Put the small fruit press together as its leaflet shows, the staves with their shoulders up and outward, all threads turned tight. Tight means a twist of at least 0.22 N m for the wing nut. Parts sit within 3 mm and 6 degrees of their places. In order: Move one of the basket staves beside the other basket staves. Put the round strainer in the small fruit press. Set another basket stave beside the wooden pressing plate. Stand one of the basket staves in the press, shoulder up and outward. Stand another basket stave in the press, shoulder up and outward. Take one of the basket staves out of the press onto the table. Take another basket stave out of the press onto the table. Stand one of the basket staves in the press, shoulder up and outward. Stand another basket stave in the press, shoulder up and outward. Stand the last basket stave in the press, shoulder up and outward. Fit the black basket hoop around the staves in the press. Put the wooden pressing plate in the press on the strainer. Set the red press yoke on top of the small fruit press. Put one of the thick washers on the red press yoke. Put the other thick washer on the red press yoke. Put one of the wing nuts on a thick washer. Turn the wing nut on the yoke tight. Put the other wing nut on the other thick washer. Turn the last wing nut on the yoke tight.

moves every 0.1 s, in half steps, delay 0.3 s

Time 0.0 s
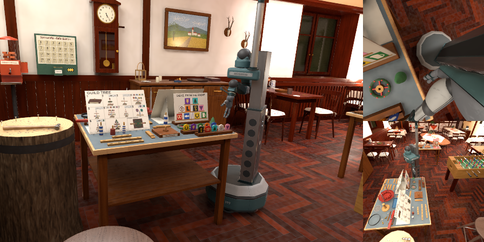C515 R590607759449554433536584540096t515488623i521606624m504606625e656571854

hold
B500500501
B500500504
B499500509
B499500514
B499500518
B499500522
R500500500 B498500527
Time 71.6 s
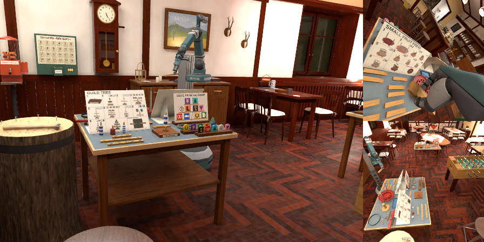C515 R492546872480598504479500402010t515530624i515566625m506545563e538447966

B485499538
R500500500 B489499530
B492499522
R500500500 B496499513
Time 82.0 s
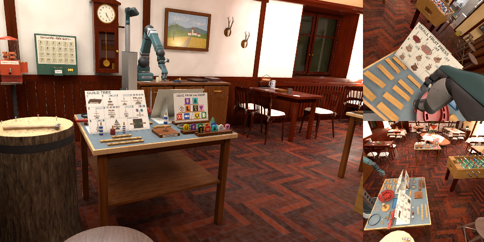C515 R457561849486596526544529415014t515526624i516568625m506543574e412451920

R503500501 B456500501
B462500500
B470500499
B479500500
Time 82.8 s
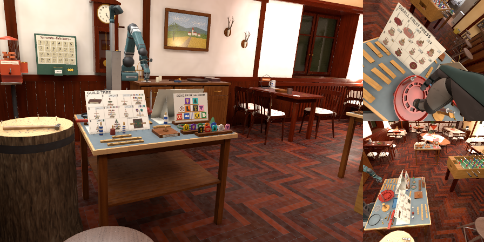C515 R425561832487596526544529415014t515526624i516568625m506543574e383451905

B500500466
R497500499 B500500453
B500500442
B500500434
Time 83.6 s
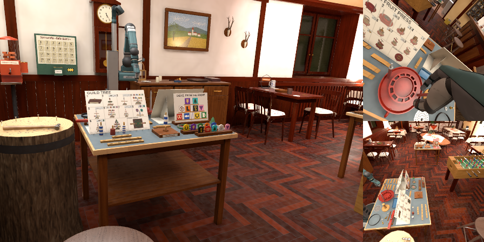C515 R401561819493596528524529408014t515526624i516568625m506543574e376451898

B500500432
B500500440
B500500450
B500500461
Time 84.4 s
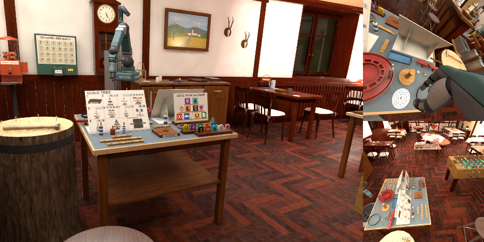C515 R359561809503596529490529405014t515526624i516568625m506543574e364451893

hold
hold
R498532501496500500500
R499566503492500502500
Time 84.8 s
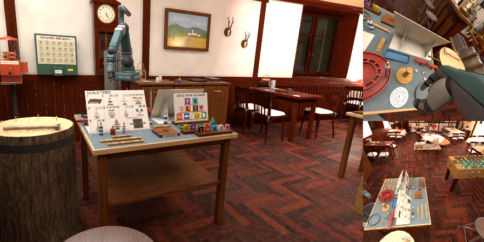C515 R358561809504596529489529405014t515526624i516568625m506543574e364451893

R499590503487500502500
R499600503486500503500
R497604504483502502500
R497604504483502502500
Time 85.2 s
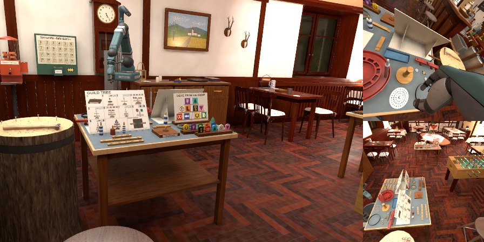C515 R358571809503597525489526404014t515526624i516568625m506543574e363453887

R496606504486500503500
R496608504486500503500
R496606504483502502500
R497600504483502502500
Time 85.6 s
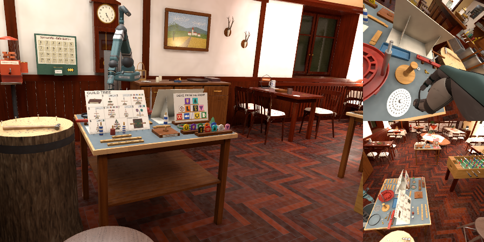C515 R357593809502599515488515402014t515526624i516568625m506543574e362463874

R497582504487500502500
R497560504490500503500
R498536501
R501522502496500500500
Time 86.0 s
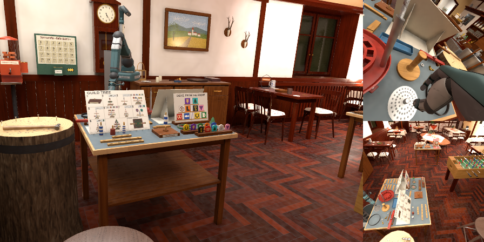C515 R357615810501600504487504401014t515526624i516568625m506543574e359478859

R500512500
hold
hold
hold
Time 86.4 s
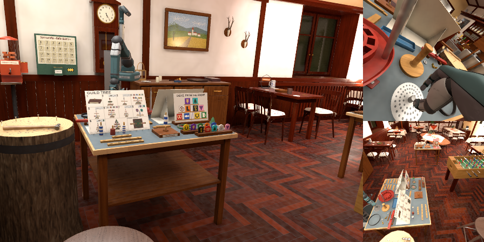C515 R357622810500600500487500401014t515526624i516568625m506543574e359483856

R498520501500500500500
R499538503
R498544501
R498538501
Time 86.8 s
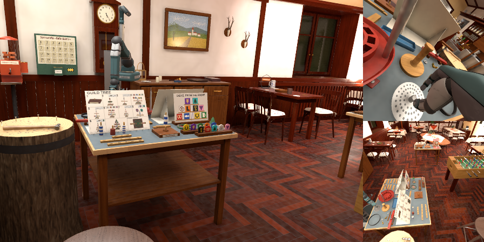C515 R356623810500600500487500401014t515526624i516568625m506543574e359485855

R498522501
hold
R501502502
Rt500504500i499497500
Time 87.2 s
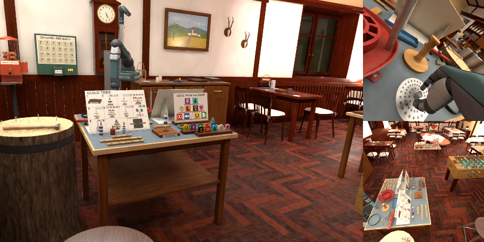C515 R356632810500600500487500401014t515526624i516568625m506543574e358492851

hold
Rt500504500i500497500
Rt500504500i500496500
Ri500496500
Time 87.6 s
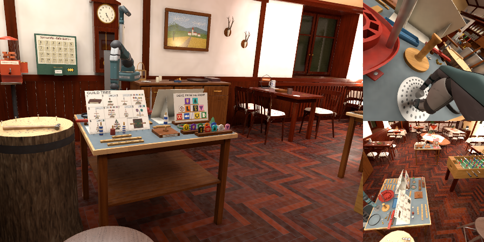C515 R356632810500600500487500401013t515527624i515567625m506543574e358492851

Rt500503500i500496500
Rt500503500i501496500
Rt500504500i500501500
Rt500499500i500499500
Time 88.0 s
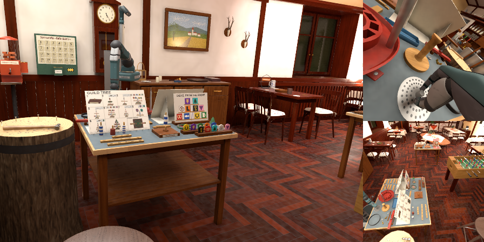C515 R356632810500600500487500401006t515532624i515563625m506543574e358492851

Rt500503499i500496499m500500499
Rt500506498i501491498m500500497
Rt501510497i502489497
R500496500m500500497
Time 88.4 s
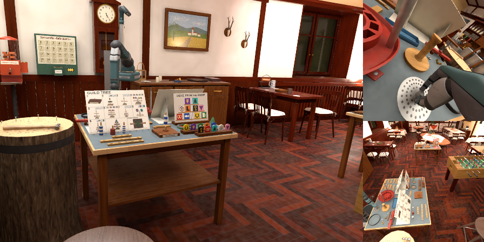C515 R356632810500600500487500401005t515533624i515562626m506543575e358492851

R500476500t501510497m500500497
R500452500m500500497
R500436500m500500497
R505428502m500500497
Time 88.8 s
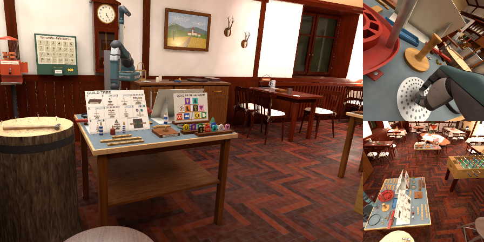C515 R356631810500600500487500401003t515534624i516560625m507544571e358490852

R531436514500492500500
R563448529500486500500m500500497
R582462540500480500500
R589470541500478500500m500500497
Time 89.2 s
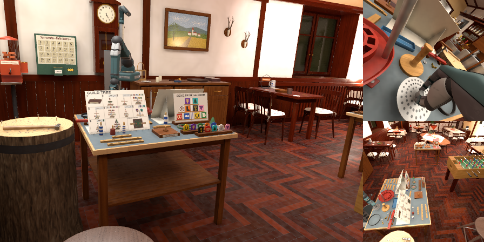C515 R357618810500600500487500401003t515534624i516560625m507544568e361478860

R593476534502476499500
R598476523502476499500
R600476504502476499500m500501498
R601476488499476498500
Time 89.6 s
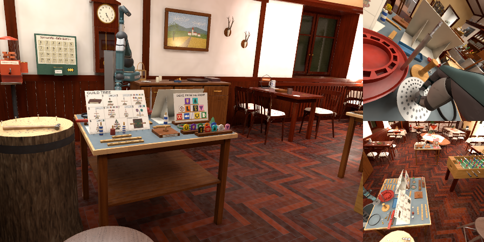C515 R374610819499600499502500400003t515534624i516560625m507544565e371470865

R600478473499478498500
R599482467502478499500
R597494466500480500500
R586506471499484498500
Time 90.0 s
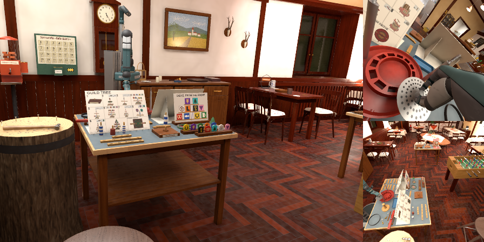C515 R394605819500600500520500402003t515534624i516560625m507545562e381467870

R556518483499490498500
R529522495
R511518499500498500500
R504510500
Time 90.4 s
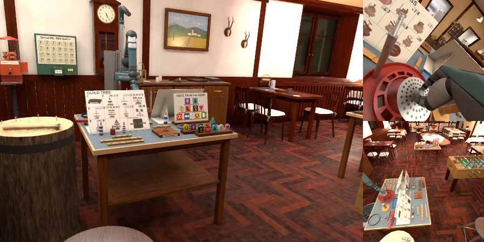C515 R412605813500600500533500406003t515534624i516560625m507545562e389470869

hold
hold
R500500500
R500500500
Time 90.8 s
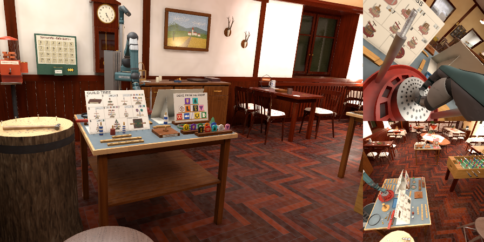C515 R414608813500600500534500406003t515534624i516560625m507545562e391473867

hold
hold
R500518500499502498500
R499538498
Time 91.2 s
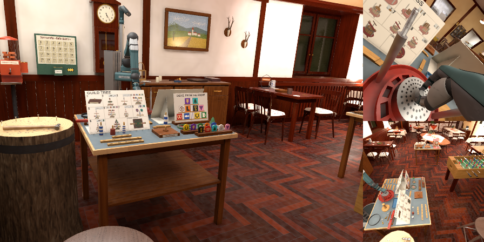C515 R414608813500600500534500406003t515534624i516560625m507545562e391473867

R499542498499502498500
R499534498t502510497
R500528500
R500524500
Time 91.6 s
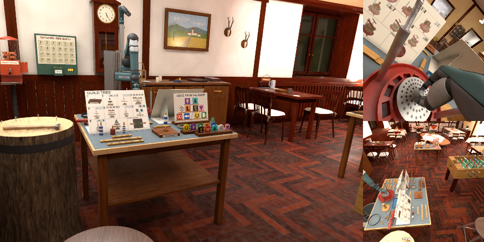C515 R414613812501600500533500406003t515534624i516560625m507545562e392478863

R500524500
R500522500
hold
R500504500
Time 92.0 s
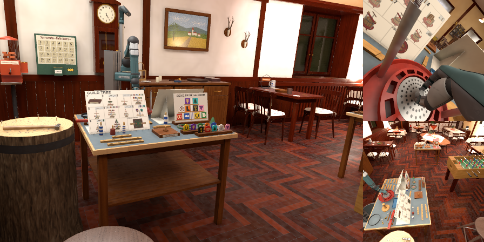C515 R414620812501600500533499406003t516534624i516560625m507545562e393483860

hold
hold
Rt501507498i500493498
Rt500502499i500498499
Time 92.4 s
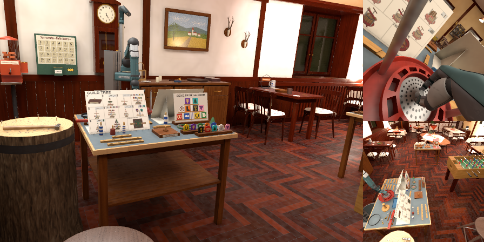C515 R414622812501600499533499406003t516534624i516560625m507545562e393484859

Rt500499500i500501500
Rt500497500i500503500
Rt500496500i500504500
Rt500496500
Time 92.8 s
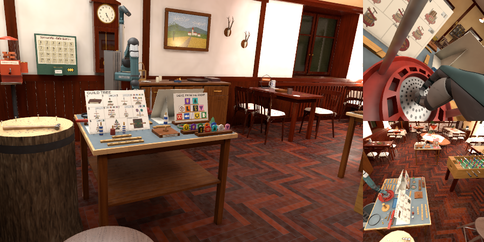C515 R414622812501600499533499406004t516533624i516561625m507545562e393484859

Ri500503500m500500502
Rm500499507
Rt500499500m500499509
Rm500499508
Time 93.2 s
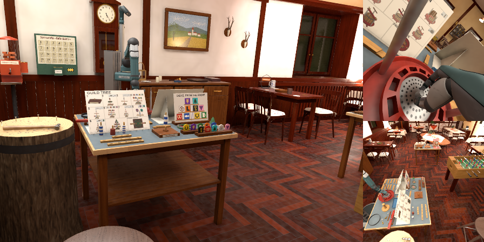C515 R414622812501600500533499406010t515529624i516564625m507545562e393484859

Rt500499500
hold
Rm499500502
R500496500
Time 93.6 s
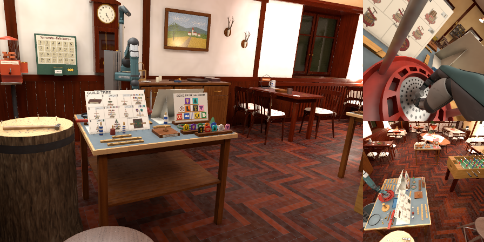C515 R414622812501600500533499406011t515528624i516566625m507543571e393484859

R500474500
R500450496499502498500t500499501i500501500
R498442479501512493500
R497448462503520487500t500498500i499502500
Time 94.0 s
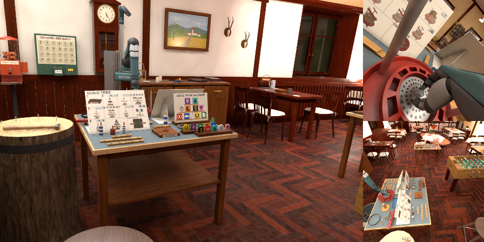C515 R414621812501600500533499406012t515528624i516566625m506543573e393483860

R496458446504526485500
R494468438505530482500t500498500i499502500m500500501
R491474437504532480500t500498500
R490474438503532479500t500497500i500502500
